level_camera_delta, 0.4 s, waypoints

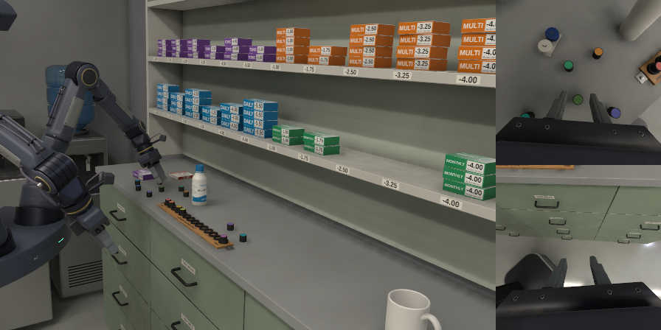R -319 452 1050, 37 87 33, 67 0 -74, 42. L -331 496 1834, 48 87 -8, -16 0 -99, 42. Camera 548, 1 23 97, 100 -4 0

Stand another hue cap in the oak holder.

R500500500 L500521499500500500500
